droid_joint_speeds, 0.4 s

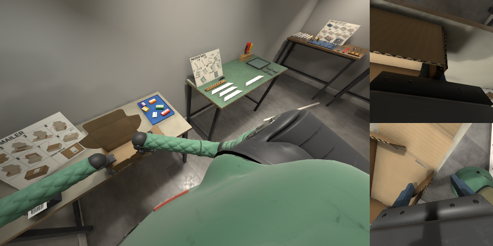R joints 14 24 -46 114 19 -99 96, 578 -60 50, 18 0 -98, -71 -69 -13, 92. L joints 60 45 -102 109 31 -63 -96, 662 172 24, 39 -1 -92, 2 100 0, 9. Torso joints 933. Base. Camera 120 -45 845, 49 -38 -79, -60 -80 0

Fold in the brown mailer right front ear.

[0.08, 0.02, 0.04, 0.01, 0.08, -0.05, -0.09, 0.42, 0.00, 0.00, 0.00, 0.00, 0.00, 0.00, 0.00, 1.00, 0.000, 0.000, 0.000, 0.000]
